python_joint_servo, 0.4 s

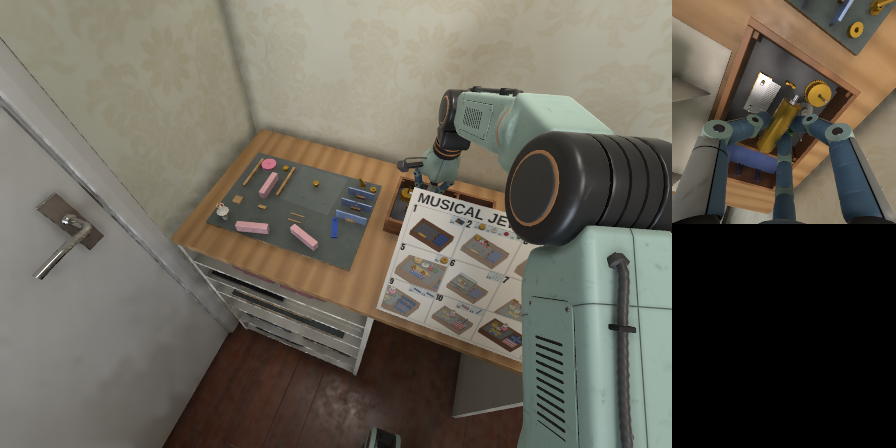R joints -18 48 64 -1 58 18, 605 200 100, 4 3 -100, 100 0 4, 21, tips 0 -25 147, 13 8 146, -13 8 146. Torso joints 279. Base. Camera 40 236 699, 54 20 -82, 36 -93 0
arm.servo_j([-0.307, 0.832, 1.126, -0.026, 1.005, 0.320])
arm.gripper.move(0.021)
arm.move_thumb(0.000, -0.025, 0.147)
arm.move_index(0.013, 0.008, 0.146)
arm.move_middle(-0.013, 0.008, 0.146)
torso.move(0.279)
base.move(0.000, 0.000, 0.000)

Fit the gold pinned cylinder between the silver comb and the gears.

arm.servo_j([-0.295, 0.939, 1.003, 0.007, 1.095, 0.287])
arm.gripper.move(0.006)
arm.move_thumb(0.000, -0.019, 0.145)
arm.move_index(0.012, 0.004, 0.144)
arm.move_middle(-0.011, 0.004, 0.144)
